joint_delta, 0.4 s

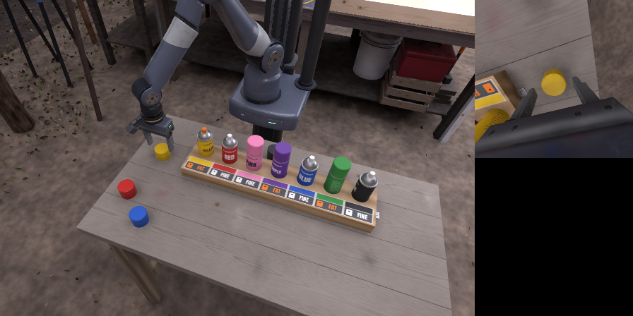R joints 33 45 91 0 44 -33, 438 -243 61, 0 0 -100, 1 -100 0, 74. Torso joints 554. Base. Camera 1019 262 820, -62 -23 -75, -37 93 2

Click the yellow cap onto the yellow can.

R499504500500494501500 B500500500
